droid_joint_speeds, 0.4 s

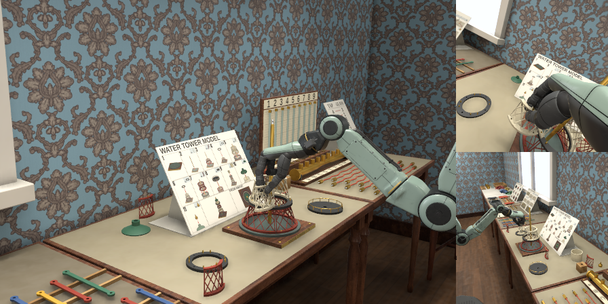R joints -5 11 117 9 -77 7, 651 110 939, 21 23 -95, 97 4 23, 0, tips 19 49 148, 30 66 150, 8 62 149, -14 51 68. Torso joints 627. Base. Camera -73 1249 1348, 59 -78 -22, -80 -61 1

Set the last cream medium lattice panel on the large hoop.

[0.54, -0.08, 0.16, 0.46, -0.11, -0.49, 1.00, 0.000, 0.000, 0.000, 0.000, 0.000, 0.000, 0.000, 0.000, 0.000, 0.000, 0.000, 0.000, 0.000, 0.000, 0.000, 0.000]
